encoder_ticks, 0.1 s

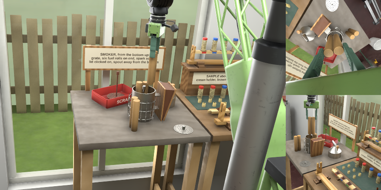R joints -6 27 91 0 62 -55, 841 77 305, 0 0 -100, -87 49 0, 56. Torso joints 575. Base. Camera -446 497 681, 88 -27 -39, -25 -96 9
1983,2360,3085,2046,2748,1427,56,575,0,0,2048

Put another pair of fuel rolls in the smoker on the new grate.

1984,2364,3095,2046,2735,1427,53,575,0,0,2048
